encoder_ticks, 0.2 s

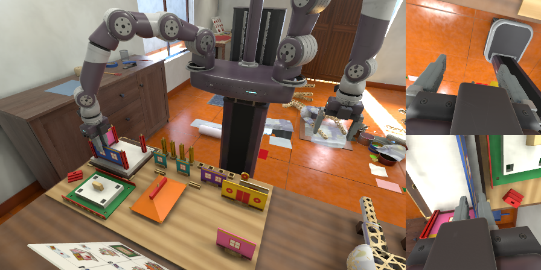R joints 33 67 5 77 0 30 -123, 458 -451 856, 0 0 -100, 100 -1 0, 20. L joints 61 1 42 128 2 8 -62, 165 374 983, 1 1 -100, 0 -100 -1, 94. Torso joints 795. Base. Camera 889 197 1384, -75 -33 -58, -41 91 1
2427,2810,2108,2927,2047,2394,650,20,2741,2056,2531,3507,2065,2138,1337,94,795,0,0,2048

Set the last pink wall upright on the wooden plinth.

2412,2753,2109,2968,2047,2407,665,20,2743,2056,2531,3507,2066,2138,1335,94,795,0,0,2048
